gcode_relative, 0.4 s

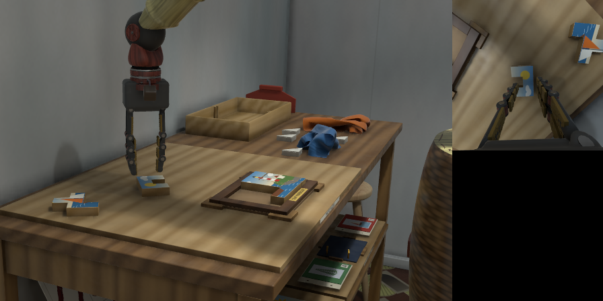R 773 -98 873, 1 -1 -100, 76 64 0, 43. Base. Camera 107 973 1226, 39 -88 -25, -91 -41 2

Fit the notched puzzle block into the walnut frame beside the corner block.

G91 G1 X1.0 Y0.7 Z-4.6 A0.0 B0.0 C-0.5 S43.4
